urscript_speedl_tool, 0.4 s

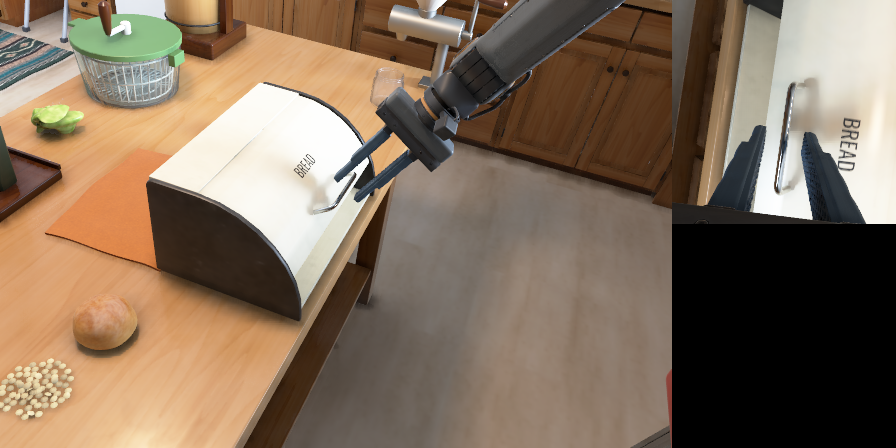R 84 558 781, -62 79 -4, -76 -58 30, 36. Camera 702, 7 64 77, 99 -10 0

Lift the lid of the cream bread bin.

speedl(in_tool([0.001, 0.000, 0.036, 0.00, 0.00, 0.00]), a=5)
rq_move(183)
